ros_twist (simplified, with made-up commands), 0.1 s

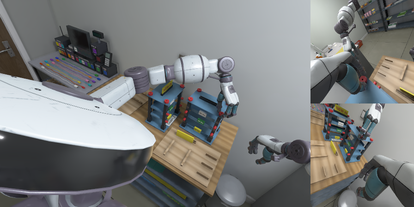R 732 -244 197, 1 0 -100, 67 74 1, 31, tips 22 32 153, 33 84 154, 9 83 154. L 790 -3 270, -1 0 -100, 32 95 -1, 21, tips 21 -36 154, 34 -77 155, 9 -78 155. Base. Camera 68 -180 890, 54 51 -67, 72 -69 5

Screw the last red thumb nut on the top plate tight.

right_twist: {linear: {x: 0.000, y: 0.000, z: 0.000}, angular: {x: 0.00, y: 0.00, z: 0.00}}
right_gripper: {position: 0.031}
right_thumb: {thumb_x: 0.000, thumb_y: 0.000, thumb_z: 0.000}
right_index: {index_x: 0.000, index_y: 0.000, index_z: 0.000}
right_middle: {middle_x: 0.000, middle_y: 0.000, middle_z: 0.000}
left_twist: {linear: {x: 0.005, y: 0.003, z: 0.006}, angular: {x: 0.00, y: 0.00, z: 0.00}}
left_gripper: {position: 0.021}
left_thumb: {thumb_x: 0.002, thumb_y: 0.009, thumb_z: -0.005}
left_index: {index_x: 0.000, index_y: 0.000, index_z: 0.000}
left_middle: {middle_x: 0.000, middle_y: -0.013, middle_z: 0.003}
cmd_vel: {linear: {x: 0.000, y: 0.000}, angular: {z: 0.00}}
